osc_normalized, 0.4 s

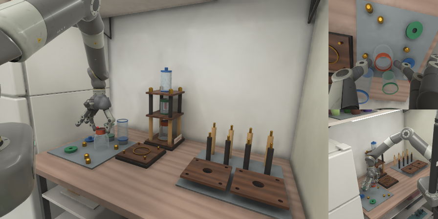R 432 501 119, -2 1 -100, -56 83 2, 59, tips 0 -43 176, 30 122 159, 0 39 178, -30 122 159. Base. Camera 187 -419 417, 56 80 -21, 82 -57 2

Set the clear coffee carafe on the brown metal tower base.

[0.001, 0.001, -0.041, 0.000, 0.000, 0.000, 0.42, 0.000, 0.034, 0.000, 0.000, 0.000, 0.000, 0.000, -0.037, 0.001, 0.000, 0.000, 0.000, 0.000, 0.000, 0.000]
